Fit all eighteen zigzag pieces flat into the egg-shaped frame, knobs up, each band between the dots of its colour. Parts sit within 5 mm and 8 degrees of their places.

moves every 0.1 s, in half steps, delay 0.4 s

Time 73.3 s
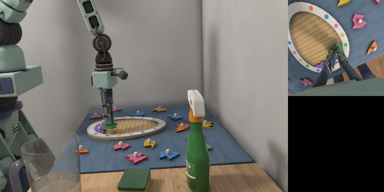C512 R461579512500600501474501403012e430427509

R494508497
R494502497
hold
hold
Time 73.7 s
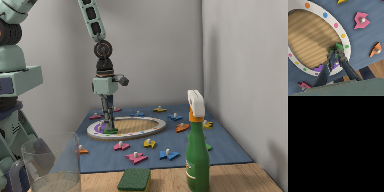C512 R461584511500600501474501403012e433431509

hold
hold
R500500500500500500513
hold
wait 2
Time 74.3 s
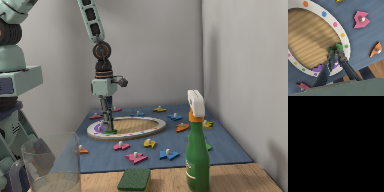C512 R460584511500600501474501403012e433431509

hold
hold
R500478500
R504460499
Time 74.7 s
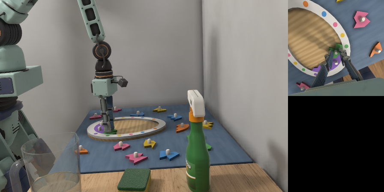C512 R460584511500600501474501403025e433431509

R528464492498502498500
R555480484498506498500e498502484
R587492475500508500500e516522474
R606498465500510498500e530536476
R616500467501510496500e535542483
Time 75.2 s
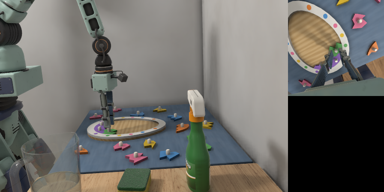C512 R462578510501600500474501403025e430427508

R616500467499512496500e537548485
R615502465499512496500
R617500465499510496500
R619500465497510495500
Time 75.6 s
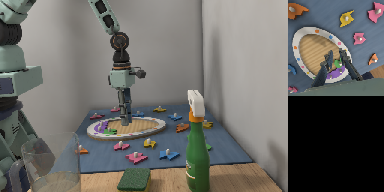C512 R484577505502600501467501406025e435434504

R618500467497512495500
R618500467499512494500
R614502467499510494500
R597512474497508495500
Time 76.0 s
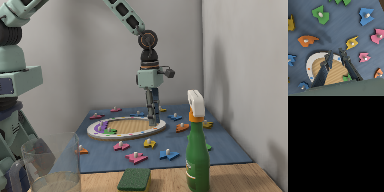C512 R509577497503600499459501409025e444447501

R573520483497506495500
R540516490
hold
R504498499
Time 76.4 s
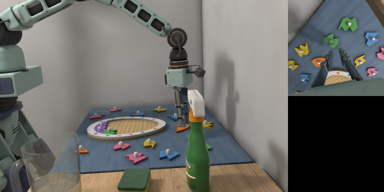C512 R533578491504600498452501412025e453467501

R502498500
R502502500
R500512500
R498524500
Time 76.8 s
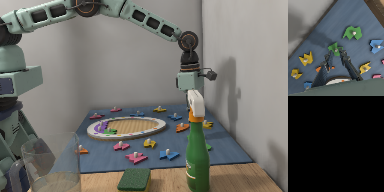C512 R538580490506600498451501413025e455474502

R498528500
R500522500
R502514500
R500508500500500500475
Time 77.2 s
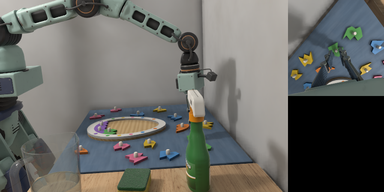C512 R538583490506600498451501413025e455475502

R500502500
hold
hold
hold
